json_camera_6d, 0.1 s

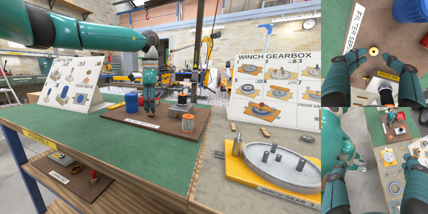R 261 -252 -70, -50 63 59, 59 -25 77, 126, tips 0 -75 146, 12 74 147, -12 74 147. L -37 -1 501, 1 95 32, 8 -32 94, 35, tips 0 27 146, 12 -25 147, -12 -26 147. Base. Head 46 17. Camera 206, 0 -95 -30
{"right": {"position": [0.261, -0.252, -0.070], "rotation": [-0.630, -0.734, 0.252, 0.593, -0.246, 0.767], "gripper": 0.126, "thumb": [0.000, -0.075, 0.146], "index": [0.012, 0.074, 0.147], "middle": [-0.012, 0.074, 0.147]}, "left": {"position": [-0.037, -0.001, 0.501], "rotation": [-0.996, -0.017, 0.084, 0.085, -0.316, 0.945], "gripper": 0.035, "thumb": [0.000, 0.027, 0.146], "index": [0.012, -0.025, 0.147], "middle": [-0.012, -0.026, 0.147]}, "base": [0.000, 0.000, 0.000], "head": [0.801, 0.304]}

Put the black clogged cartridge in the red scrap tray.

{"right": {"position": [0.262, -0.252, -0.070], "rotation": [-0.630, -0.734, 0.252, 0.593, -0.246, 0.767], "gripper": 0.126, "thumb": [0.000, -0.075, 0.146], "index": [0.012, 0.074, 0.147], "middle": [-0.012, 0.074, 0.147]}, "left": {"position": [-0.036, -0.033, 0.490], "rotation": [-0.962, -0.065, 0.267, 0.272, -0.349, 0.897], "gripper": 0.042, "thumb": [0.000, 0.031, 0.146], "index": [0.012, -0.029, 0.147], "middle": [-0.012, -0.029, 0.147]}, "base": [0.000, 0.000, 0.000], "head": [0.799, 0.303]}
